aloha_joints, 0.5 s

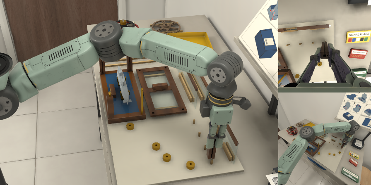R joints -13 109 94 64 72 95 -45, 819 -213 113, 0 0 -100, -11 -99 0, 19. Torso joints 565. Base. Camera 458 -913 891, 16 76 -62, 98 -20 0
[-0.230, 1.898, 1.636, 1.113, 1.251, 1.655, -0.780, 0.16, 0.565, 0.000, 0.000, 0.000]

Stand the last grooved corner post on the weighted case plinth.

[-0.431, 1.929, 1.497, 1.327, 1.236, 1.722, -0.117, 0.00, 0.565, 0.000, 0.000, 0.000]
